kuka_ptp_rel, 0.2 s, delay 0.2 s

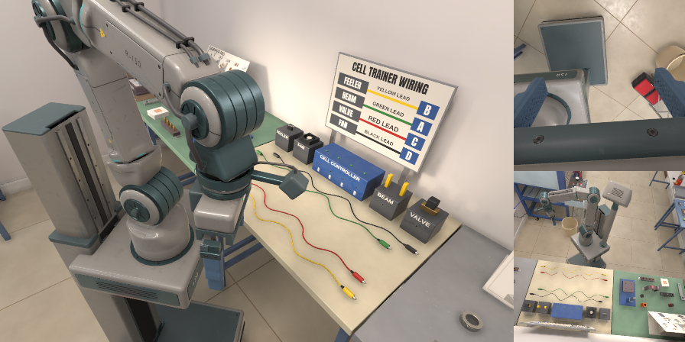R joints 9 -13 -25 116 -6 76 -32, 299 -195 1202, 0 0 -100, 0 -100 0, 110. Torso joints 544. Base. Camera 382 -472 1555, -13 80 -59, 98 18 4

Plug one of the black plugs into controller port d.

PTP_REL {A1 -1.82, A2 2.04, A3 4.27, A4 -0.14, A5 1.59, A6 -3.04, A7 8.62}
GRIP(86.0)
